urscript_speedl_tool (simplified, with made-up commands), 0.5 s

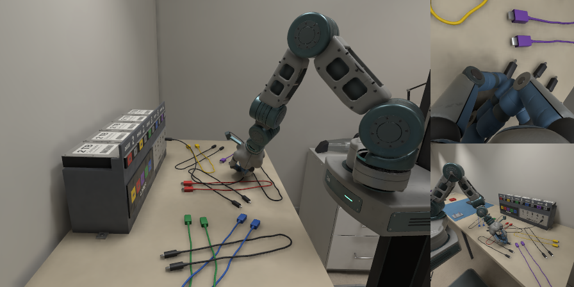R 110 419 929, -16 76 62, 97 0 26, 0, tips 0 -3 154, -23 0 96, 0 10 155, 16 0 126. Base. Camera 434, 1 33 95, 100 -3 0

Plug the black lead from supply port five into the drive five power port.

speedl(in_tool([0.033, -0.001, -0.066, 0.00, 0.00, 0.00]), a=5)
rq_move(255)
set_thumb([0.000, 0.000, 0.000])
set_index([0.000, 0.000, 0.000])
set_middle([0.000, 0.000, 0.000])
set_ring([0.000, 0.000, 0.000])
set_base([0.000, 0.000, 0.000])
